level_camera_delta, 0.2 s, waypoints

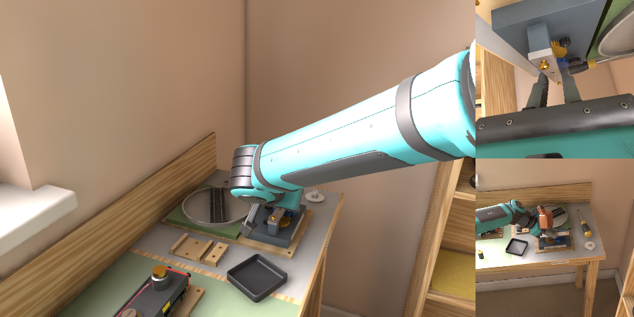R 94 427 693, 30 68 67, -91 0 41, 22. Camera 494, 0 42 91, 100 1 0

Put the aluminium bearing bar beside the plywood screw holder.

R500500500500500500478
